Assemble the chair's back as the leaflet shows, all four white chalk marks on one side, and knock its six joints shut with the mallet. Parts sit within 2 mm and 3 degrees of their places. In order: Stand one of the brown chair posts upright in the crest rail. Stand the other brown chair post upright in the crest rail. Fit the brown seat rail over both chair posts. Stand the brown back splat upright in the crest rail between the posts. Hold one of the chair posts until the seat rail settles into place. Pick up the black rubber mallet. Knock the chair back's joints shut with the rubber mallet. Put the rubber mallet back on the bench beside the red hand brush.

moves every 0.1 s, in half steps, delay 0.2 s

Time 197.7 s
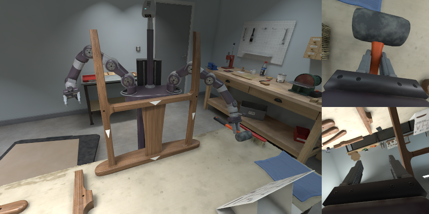C525 R364613497539536416592486537070e384538554 L660681520518587454407500464026e602584560

B506513495
hold
hold
hold
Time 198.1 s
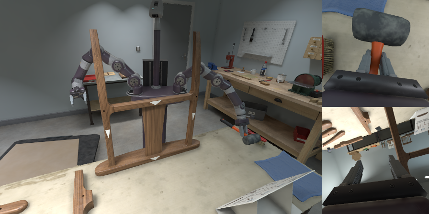C525 R371613497537536415593486535070e390538554 L667681514517587453406500466026e608583556

hold
hold
hold
hold
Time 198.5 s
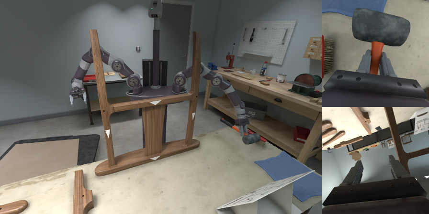C525 R370613498538536415593486535070e390537554 L667680514517587453406500466026e608584557

hold
L498524495498500499500
L500556489496502498500
L498572488
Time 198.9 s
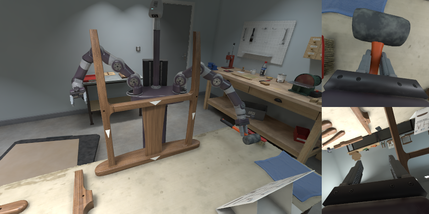C525 R370613498538536415593486535070e390537554 L667681514517587453406500466026e609586556

L501566492496500498500
L499558497
L497548501
L497536503
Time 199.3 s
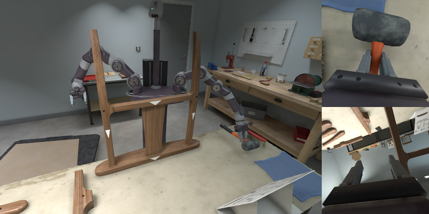C525 R371613498538536415593486535070e390537554 L667697511517586451406499467026e610601555

L497526501
L499512502
L499502502
hold
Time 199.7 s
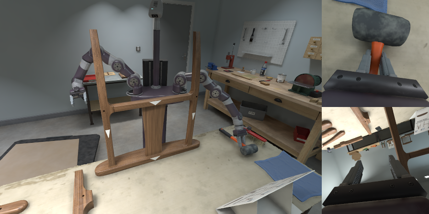C525 R370613498538536415593486535070e390537554 L667705511517586451406500467026e610608555

hold
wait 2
L498494499
hold
L498494499500500500500
